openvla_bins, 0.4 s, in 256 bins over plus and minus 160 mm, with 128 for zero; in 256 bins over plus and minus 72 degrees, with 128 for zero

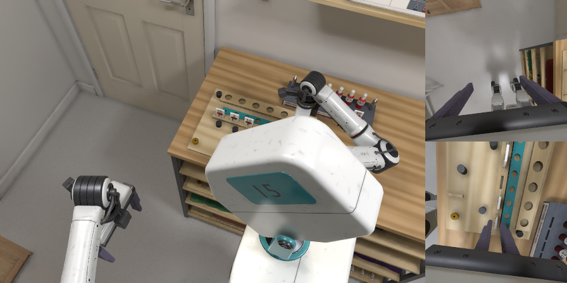R 310 -46 1291, 1 51 86, 36 -80 48, 22. L -224 227 873, 0 51 86, 38 -80 47, 128. Base. Camera 1172, 0 -51 -86

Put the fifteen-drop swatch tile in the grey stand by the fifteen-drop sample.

128 138 144 128 128 128 43 128 128 128 128 128 128 255 128 128 128
